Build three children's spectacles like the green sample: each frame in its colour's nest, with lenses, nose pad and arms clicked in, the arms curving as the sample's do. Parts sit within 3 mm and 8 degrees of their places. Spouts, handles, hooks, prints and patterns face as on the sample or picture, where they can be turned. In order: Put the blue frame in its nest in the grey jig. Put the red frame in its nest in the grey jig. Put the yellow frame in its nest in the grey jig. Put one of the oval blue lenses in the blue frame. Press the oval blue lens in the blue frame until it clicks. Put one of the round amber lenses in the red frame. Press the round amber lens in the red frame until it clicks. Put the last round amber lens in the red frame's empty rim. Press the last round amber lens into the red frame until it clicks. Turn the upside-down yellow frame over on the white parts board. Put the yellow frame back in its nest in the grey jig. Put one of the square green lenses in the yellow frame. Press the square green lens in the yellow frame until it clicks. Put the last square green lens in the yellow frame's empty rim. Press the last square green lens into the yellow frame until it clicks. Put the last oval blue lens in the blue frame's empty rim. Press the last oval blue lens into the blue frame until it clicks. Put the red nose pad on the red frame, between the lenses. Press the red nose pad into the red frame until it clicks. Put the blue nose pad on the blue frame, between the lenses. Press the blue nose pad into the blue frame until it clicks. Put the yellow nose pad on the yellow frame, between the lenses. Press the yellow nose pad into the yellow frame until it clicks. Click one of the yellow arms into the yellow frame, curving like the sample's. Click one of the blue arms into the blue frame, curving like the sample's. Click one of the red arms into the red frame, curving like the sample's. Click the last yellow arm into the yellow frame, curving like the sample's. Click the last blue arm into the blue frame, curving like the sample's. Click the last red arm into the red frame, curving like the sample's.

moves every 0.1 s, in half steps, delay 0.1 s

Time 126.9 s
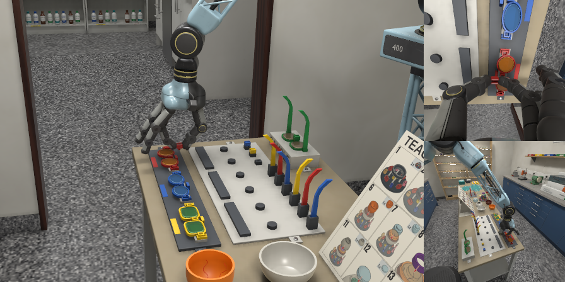C524 R479640567493600498403492476012t500482675i530595676m500517677r470605672e563484570

R478510500
R492508500
R498504500
hold
R502500500
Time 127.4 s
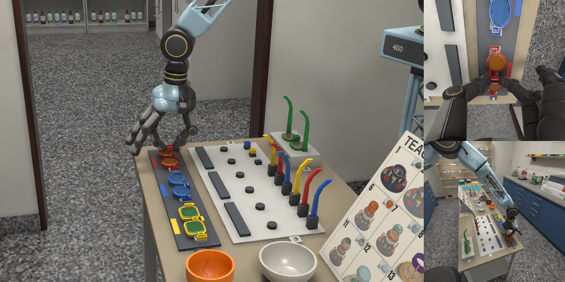C524 R475642567492600498403491476012t500482675i530595676m500517677r470605672e560489570

hold
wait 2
R502508498
R504514498
R504518498
R502514500t500507498m500488496
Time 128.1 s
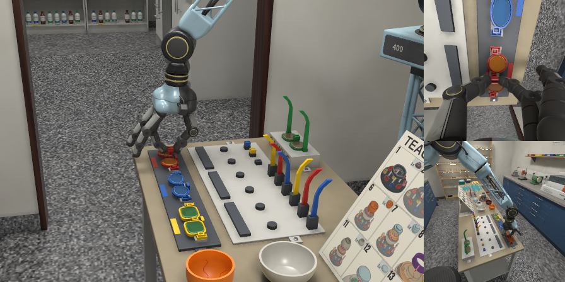C524 R475643566492600498403491476012t500482675i530595676m500517677r470605672e560490570

R500510500t500502499m500496499
Rt500499500m500501500
hold
R500498500t500499500
R500488500t500499500m500501500
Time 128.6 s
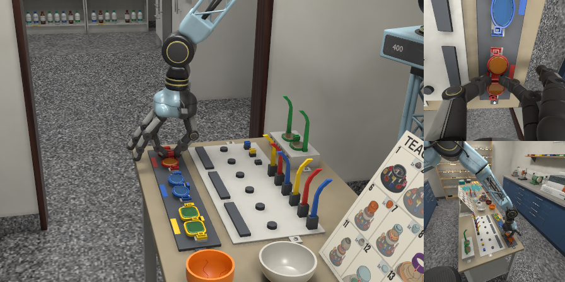C524 R475646566492600498403491476015t500481675i530595676m500519677r470605672e559491570

R498476500t500497500m500502500
R490472498500500496500
R480476496502500492500i500502499r500501499
R468488492504500490500t500498500i500515492m500501500r500510493
R464498492504500488500t500498500i500517491m500501500r500512492
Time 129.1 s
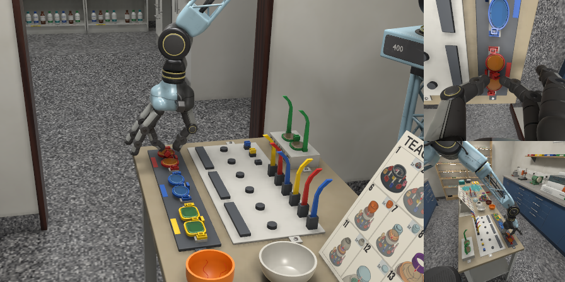C524 R473641566494600498403494476019t500478675i530595676m500521677r470605672e560490570

R474510494i500516490r500513491
R488518498500500496500t500498500i500516489m500501500r500511491
R498520498i500513490
R502520500i500510492
R500520500r500505496
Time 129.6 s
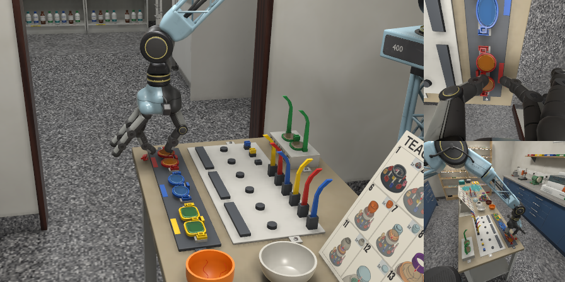C524 R468643565500600500403500476023t500476675i530621661m500522678r470619662e556499569

R500518500i500505496
R500514500t500500501r500505496
Ri500504497
Ri500501499
Rr500501499
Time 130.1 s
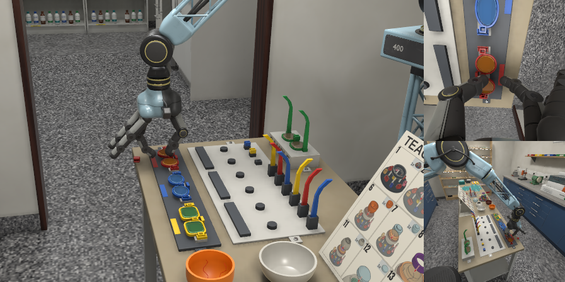C524 R468645565501600500403501476023t500475675i530625657m500522678r470624658e555500569

R500514500r500502498
R500518500t500499502
R500520500i500502498
R500522500
hold
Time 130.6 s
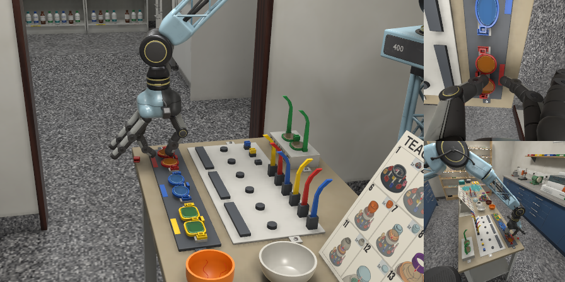C524 R468645565501600500403501476023t500476675i530623659m500522678r470623659e555501569

hold
R500524500
R500528500
Rt500498502
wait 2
R500516500
R500502500
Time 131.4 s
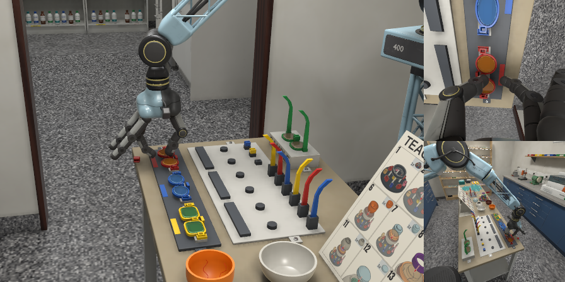C524 R468645565502600500403502476022t500476675i530623659m500522678r470623659e555501569

R500478500t500497502
R504454500
R518436496t500500499r500503497e530444490
R536438492t500501499e536438484
R548448486i500503497e538438486
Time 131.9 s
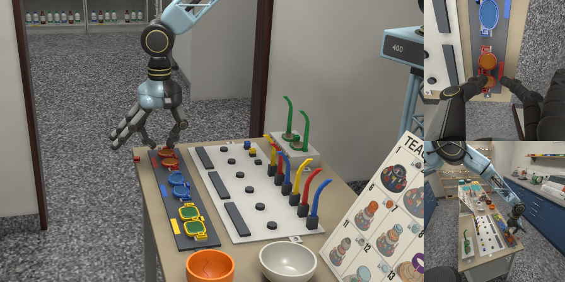C524 R470637565500600499403500476025t500474677i530623659m500522678r470623659e558494568

R550456488t500501499
R540470492
R524482494
R512494498
hold
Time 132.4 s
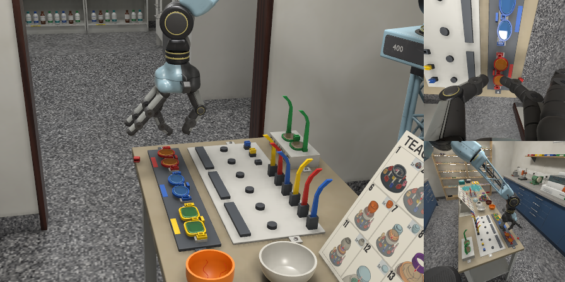C524 R480627562500600499403499476023t500475676i530622659m500522678r470622659e567481566

hold
hold
hold
R500500500500502500500
hold
hold
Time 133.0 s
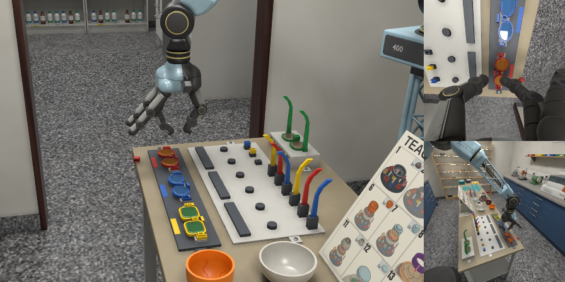C524 R481627562500600500403500476023t500475676i530622659m500522678r470622659e567480566

hold
R500498500
Re506504500
R500498500e508508500
Re512512502
Re512514502
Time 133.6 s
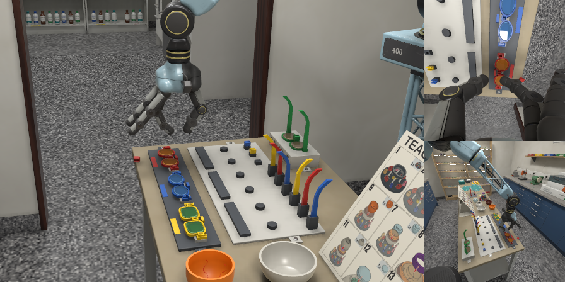C524 R480626562500600500403500477023t500475676i530622659m500522678r470622659e568482566

Re514518502
Re516518504
Re516520504
Re514520502
Re512518502
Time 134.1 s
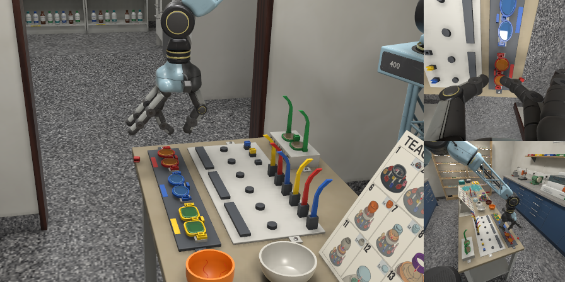C524 R481626562500600500403500477023t500475676i530622659m500522678r470622659e572486567

R500502500e510518502
Re508514502
Re506510502
hold
hold
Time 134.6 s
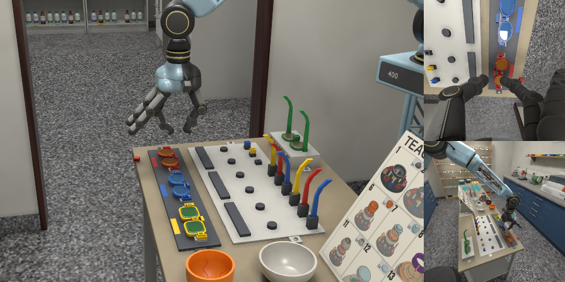C524 R481627562500600500403500477023t500475676i530622659m500522678r470622659e574489567

hold
hold
hold
R498492500502500500500
R494486500504500500500t500498500m500503500
R476488500514504500500
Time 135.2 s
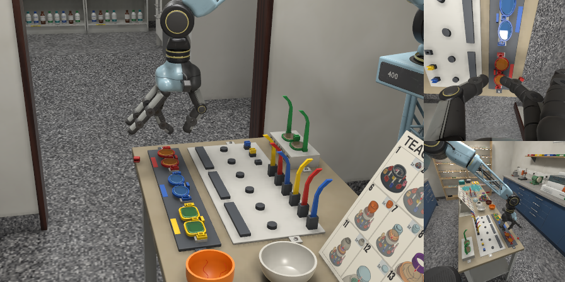C524 R480626562500600500403500477023t500475676i530622659m500522678r470622659e574489567

R458498500524508500500
R438512496534510498500e468580448
R428520498542512496500e452604458
R428526502542512496500e446614472
R434528500536510498500e446616480
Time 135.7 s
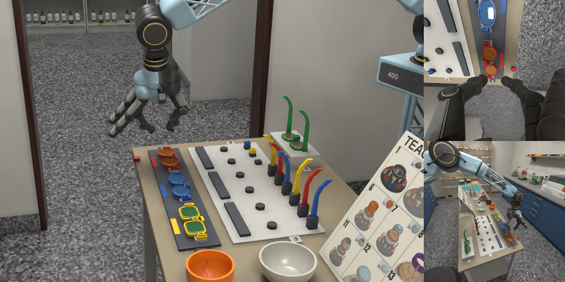C524 R467627562503596526401507486028t500473676i530622659m500525678r470622659e568504558

R444528500532508498500e448618492
R452532500526506498500e454614498
R460536502522506498500e458612506
R464536502520506498500e460618514
R472544502518504498500e466620512
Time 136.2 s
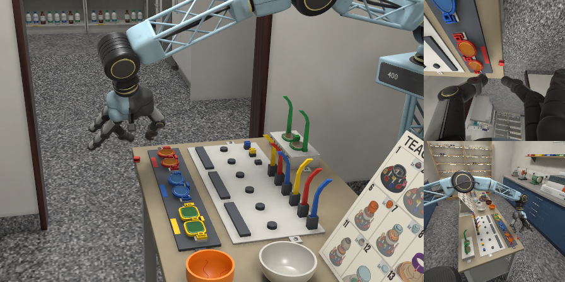C524 R454635563508587548401512496028t500473676i530622659m500525678r470622659e556534556

R480560502512502498500
R492560502
R498544506502500500500
R500520506
R500508502
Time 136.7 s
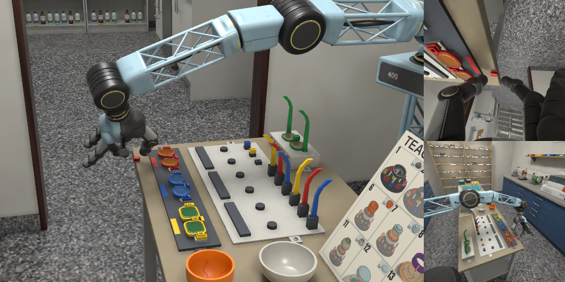C524 R451647564510583555401513498028t500473676i530622659m500525678r470622659e550557559

hold
hold
hold
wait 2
R504504506
R506508510
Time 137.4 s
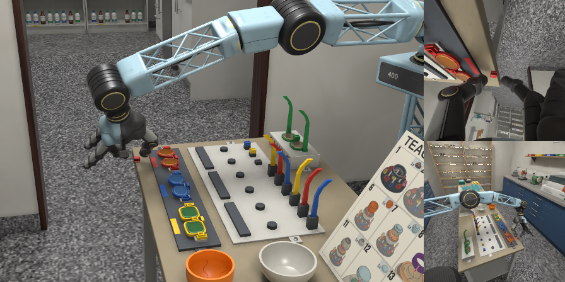C524 R451647564510583554401513498028t500473676i530622659m500525678r470622659e550558559

R506514512500498500500
R506518510
R504518506
R502514502
R500508500
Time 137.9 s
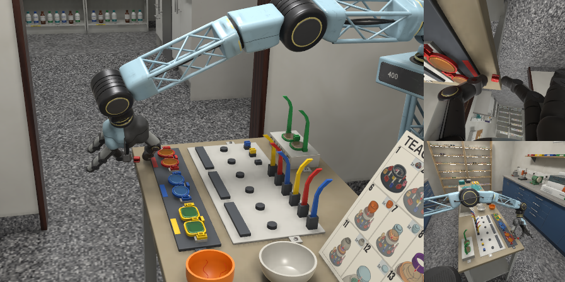C524 R452651567510583555401513497028t500473676i530622659m500525678r470622659e550555558

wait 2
Rt500501500i500502498m500499500r500502498
Rt500504500m500496500
Rm500492500
Rt500505500i500503497m500491500r500503497
Rt500505500m500496500
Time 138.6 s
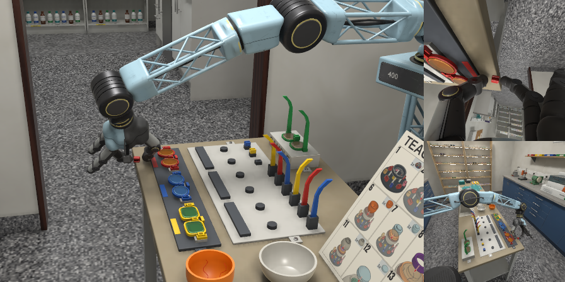C524 R452652567510583555401514497022t500475676i530621660m500520678r470621660e550556558

Rt500505500m500496500
Rt500506500
Rt500506499
Rt500504499m500497499
Rt500508497i500501499m500490496r500501499
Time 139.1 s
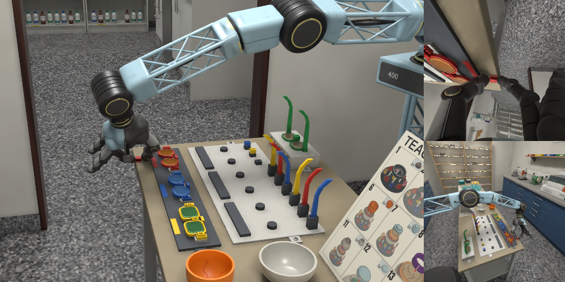C524 R452651566510583555401514498015t500478677i530621660m500516678r470621661e550556558

Rt500512495i500496503m500484493r500497503
Rt500512495i500493505m500484493r500493505
Rt500513495i500493506m500484493r500492506
Rt500512496i500496503r500492506
Ri500498501r500492505
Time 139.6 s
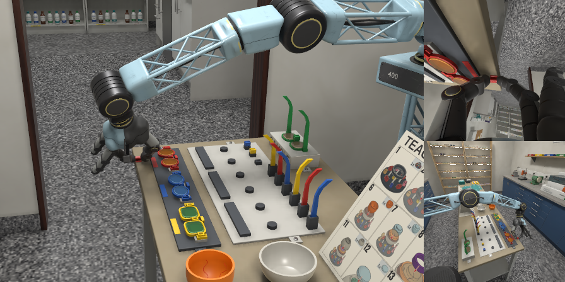C524 R452652567510583555401514498012t500479676i530611668m500514677r470614666e550556559

Ri500498501r500493504
Ri500497502r500497502
R498502500i500495503r500494503
R500494500
R504484500i500497502r500496502
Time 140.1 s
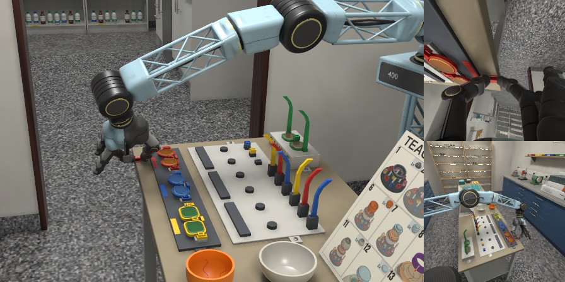C524 R452651567510583555401514498011t500480676i530605672m500514677r470602673e550556558

R506472500t500509497i500497501m500486495r500496502
R506468500496498500500t500506498m500491497r500495502
R508474502484496500500t500504499i500499500m500493498r500496502
R514482504470494502500t500505499i500497501m500491497r500497501
R522484508456494502500i500496502e516376536
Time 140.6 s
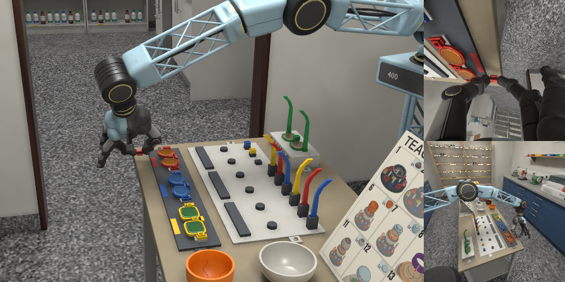C524 R454645567508588546401513493013t500479676i530602673m500515678r470597675e552540560

R528488508448492502500t500507497i500495502m500488495e516374558
R528490510442490502500t500509497i500495502m500487495r500499500e508384590
R528490510438490500500t500510496m500485493e500404616
R528490510438490496500t500510496m500483493e500430616
R528492510438490496500t500511496m500482492e496456602
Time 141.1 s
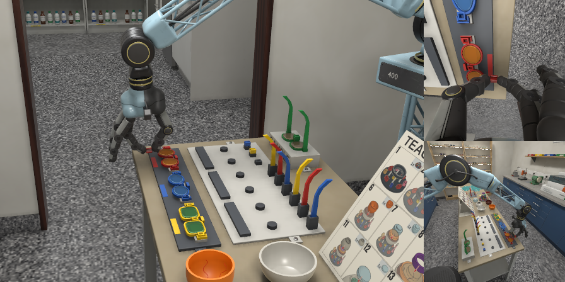C524 R461643568506600499402506480012t500480676i530596676m500515678r470595676e555513581

R526494508438490494500e492480590
R524494510440490492500e486502594
R524498510440490490500e477522610
R524498508438490490500e475538624
R524496508438490488500
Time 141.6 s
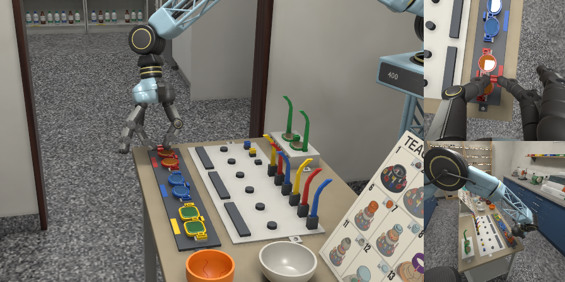C524 R468641568515586451405499469011t500480676i530595676m500515678r470595676e551513606

R524498508440488486500
R520500508446490486500
R518504506456492488500
R512508504470496492500
R506514502482498496500
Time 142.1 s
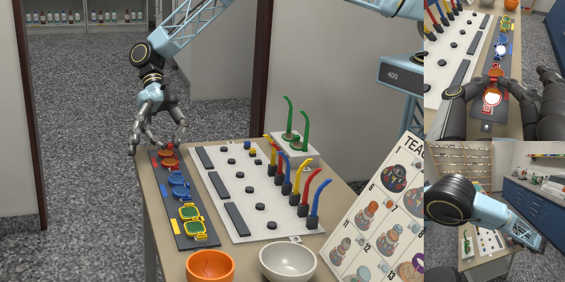C524 R474641569527558423408494462011t500480676i530595676m500515678r470595676e546530627

R502512502t500509497i500499501m500484493r500499501
Rt500506498i500498501m500489496
Rt500504499i500499500m500492497
Ri500501499r500501499
Ri500503499r500502499
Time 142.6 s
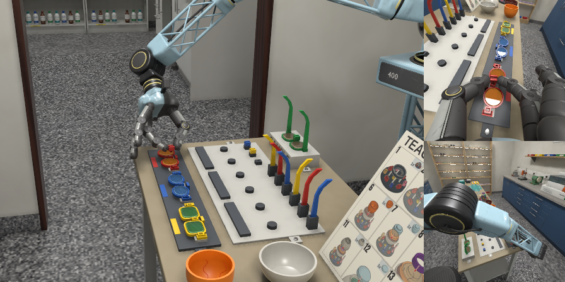C524 R474643569528555421408493463012t500479676i530594676m500515678r470594677e546533628

Ri500503499r500503499
R500500500
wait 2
R500504500500506498500
R502508500500512496500
R502510502500516494500
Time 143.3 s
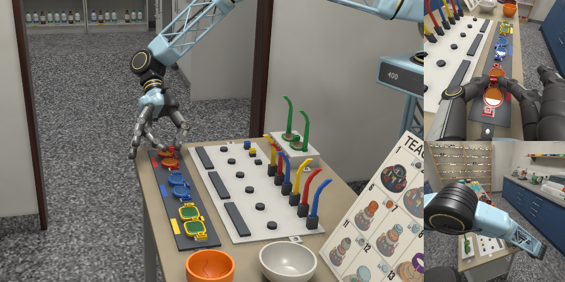C524 R474643570526555421406494465012t500479676i530597675m500515678r470598675e546533629

R500512502500518496500
R500516502500514498500
R502514502
R500508500
R500504500t500504499m500494498
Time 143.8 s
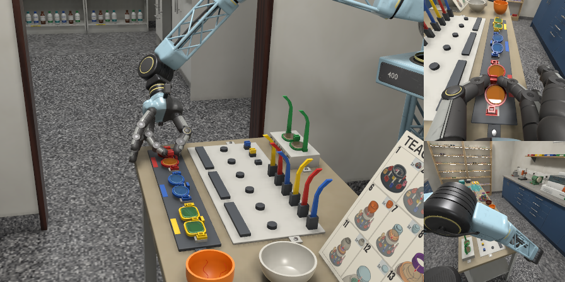C524 R474647570519554418403497475012t500479676i530597675m500515678r470597675e546531631

Rt500501499m500498499
Rt500499500m500501500
hold
Rt500499500m500501500
Rt500498500
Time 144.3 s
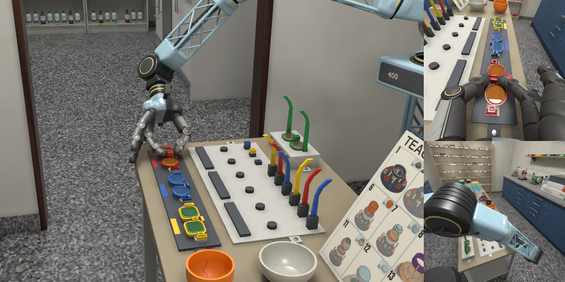C524 R474647570519554418403497475015t500478676i530597675m500517678r470597675e546532631

Rt500496500m500503500
Rt500495500m500503500
Rt500495500
Rt500498500
Rt500501500i500510495m500502500r500510494
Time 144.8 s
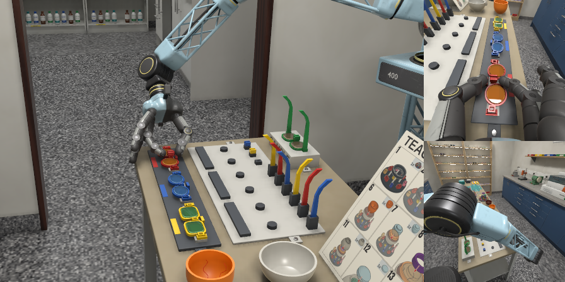C524 R474647570519554418403497475023t500473676i530597675m500520678r470597675e546532631

Ri500518489m500502500r500517490
Rt500502500i500519488m500502500r500518489
Ri500516489r500516489
Rt500501500i500511492r500511491
R500498498i500508494r500508493
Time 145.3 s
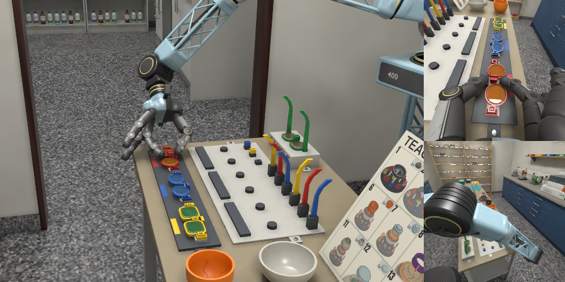C524 R474647570519554418403497475024t500475676i530620661m500522678r470619662e546532631

R500490498
R500478500
R500472500504500500500
R500472498510500502500r500501499
R496478492524500506500i500500499
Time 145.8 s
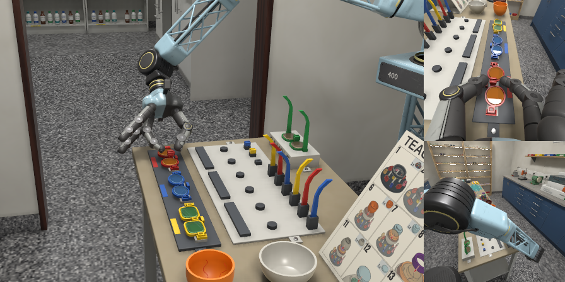C524 R474643570519556419403497475023t500475676i530624658m500522678r470624657e547529631

R494482490540500508500
R492484488552500510500i500501499
R490488486558500512500i500505496
R490488486558502514500i500505496
R490488486558502514500i500503497e534440398
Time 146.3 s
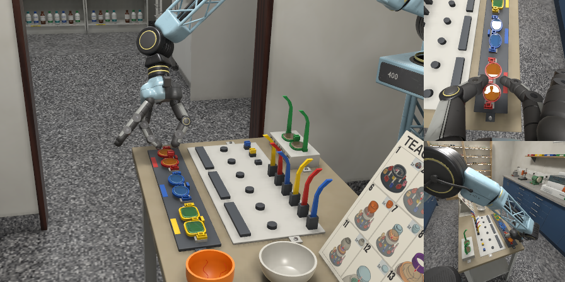C524 R472640568513583446403499475023t500475676i530623658m500522678r470624657e552511613

R492490486560500514500e532454408
R490492486558500514500e528468404
R490496484552500512500i500503497e526484398
R492500486542500510500
R494506492528500506500
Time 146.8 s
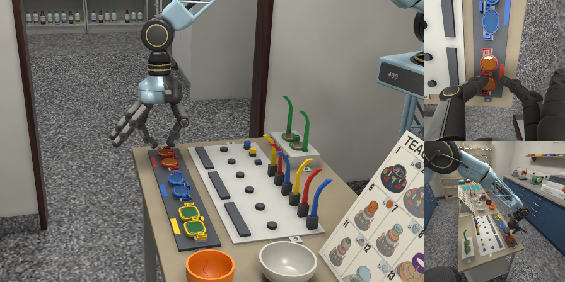C524 R469638565502599490403500476023t500475676i530622659m500522678r470624657e560501588

R496510498516500504500
R500510502
hold
hold
hold
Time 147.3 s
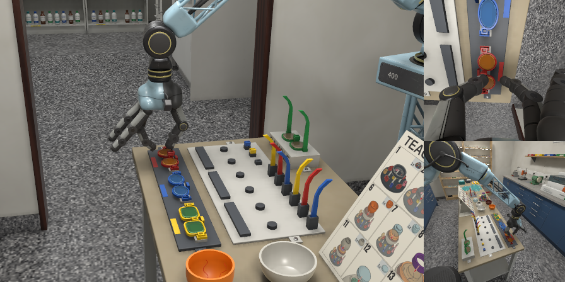C524 R469640565500600499403499476023t500475676i530622659m500522678r470624657e561502579

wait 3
R498506500502500500500
R498512500
R500518500
R500520500
R500526500
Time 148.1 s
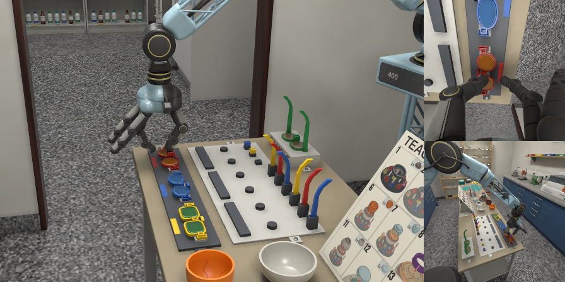C524 R468641565500600500403500476023t500476676i530622659m500522678r470624657e561503578

R500532500
R498536500
R498540500
hold
R498540500t500498503
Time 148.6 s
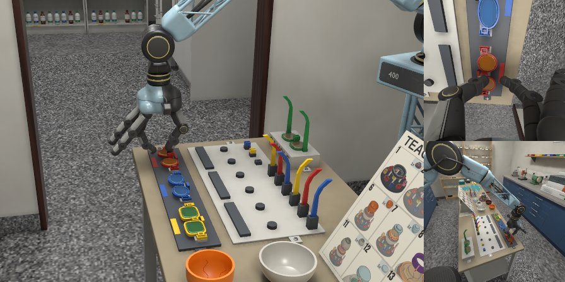C524 R469642565501600501403501476022t500477674i530622659m500522678r470624657e560505578

hold
Rt500497504
R498536500
R498526500
R498512500t500496504
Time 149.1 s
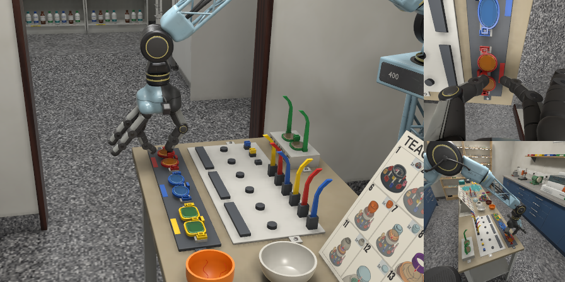C524 R469642565502600501403502476022t500477675i530622659m500522678r470624657e560505578

R502498502t500496504
R508484504t500496503m500501500
R532480514t500496502
R556484524t500500499
R584494534498500504500t500501498
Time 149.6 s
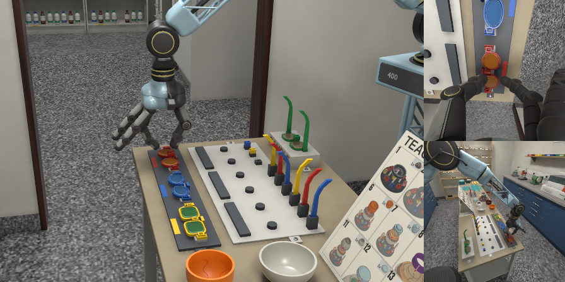C524 R474639567500600500403500476027t500473678i530622659m500523678r470625657e564497579

R598500542498500506500t500502498
R608500546t500501498
R608500544500500502500
R606504544500500502500
R608504546498500502500
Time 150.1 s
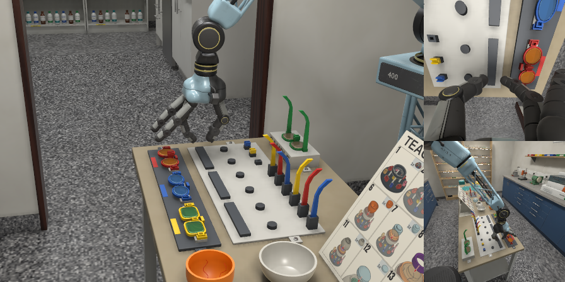C524 R501639579495600499403495476025t500475676i530622659m500523678r470625657e577480586

R608502546498500502500
R604502542500500502500
R592506538500500502500
R576508530
R546512522
